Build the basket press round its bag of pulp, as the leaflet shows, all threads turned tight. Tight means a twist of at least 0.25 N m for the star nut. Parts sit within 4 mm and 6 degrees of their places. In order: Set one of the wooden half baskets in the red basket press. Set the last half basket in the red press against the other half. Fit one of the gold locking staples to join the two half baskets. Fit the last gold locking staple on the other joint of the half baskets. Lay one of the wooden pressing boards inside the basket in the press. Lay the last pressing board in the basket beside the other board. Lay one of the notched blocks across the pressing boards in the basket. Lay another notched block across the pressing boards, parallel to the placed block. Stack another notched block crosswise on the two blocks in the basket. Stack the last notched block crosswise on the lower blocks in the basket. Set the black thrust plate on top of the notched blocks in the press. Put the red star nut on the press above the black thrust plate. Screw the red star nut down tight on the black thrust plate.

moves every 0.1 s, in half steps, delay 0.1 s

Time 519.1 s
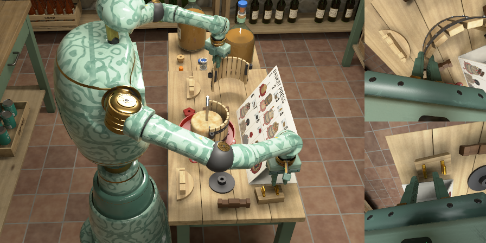C544 R585813490500600500401500489031e524737458 L535797646500600501578501437009e467738670

L442454410499470499500
L445454410499470499500
L444454408497468500500
L444458408499470501500
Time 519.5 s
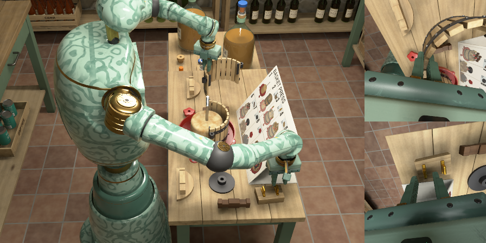C544 R585813490500600500401500489031e524737458 L522788627501600501590500457009e466733672

L443462405499470501500
L442466404497470500500
L442472404499470499500
L442476401499470499500
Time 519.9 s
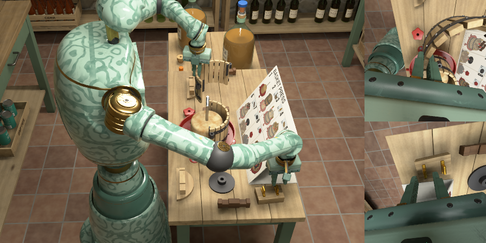C544 R585813490500600500401500489031e524737458 L510780607500600500598500479009e473727669

L442482398499470501500
L445488398499470501500
L447498395499466499500
L452510394499464499500
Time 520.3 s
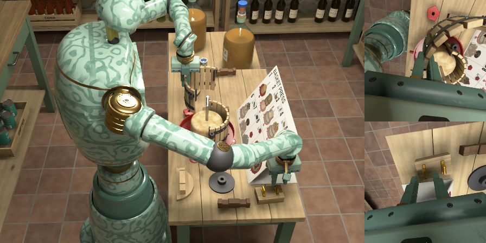C544 R585813490500600500401500489031e524737458 L498777586500600500600500502009e488721657

L467530395499462499500
L487548400499458499500
L517562420499458499500e533548418
L541570439499460499500
